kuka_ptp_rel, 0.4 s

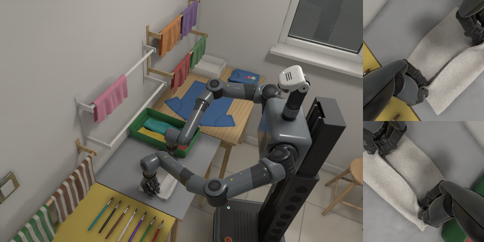R joints 78 32 -90 87 84 -70 80, 531 12 34, -59 9 -80, 79 -12 -60, 1, tips 17 40 123, 24 57 125, 6 58 125, -13 55 121. L joints 64 42 -72 74 79 -77 18, 603 181 31, -54 26 -80, -72 35 60, 0, tips 17 -44 121, 24 -58 124, 6 -57 124, -13 -55 121. Torso joints 617. Base. Camera 465 1039 1346, 4 -73 -68, -99 -12 7

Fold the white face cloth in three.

R: PTP_REL {A1 0.89, A2 1.60, A3 -0.65, A4 3.14, A5 -3.39, A6 0.86, A7 2.95}
R: GRIP(19.7)
R: SET_thumb({thumb_x -0.1, thumb_y -6.2, thumb_z 0.1})
R: SET_index({index_x 0.5, index_y 5.0, index_z 0.0})
R: SET_middle({middle_x 0.0, middle_y 5.0, middle_z 0.3})
R: SET_ring({ring_x -0.9, ring_y 3.8, ring_z -0.8})
L: PTP_REL {A1 -0.72, A2 2.31, A3 0.86, A4 3.71, A5 -1.71, A6 2.58, A7 1.49}
L: GRIP(21.1)
L: SET_thumb({thumb_x 0.0, thumb_y 6.7, thumb_z -0.1})
L: SET_index({index_x 1.3, index_y -5.4, index_z 0.2})
L: SET_middle({middle_x 0.0, middle_y -5.4, middle_z 0.0})
L: SET_ring({ring_x -0.8, ring_y -9.5, ring_z -0.1})
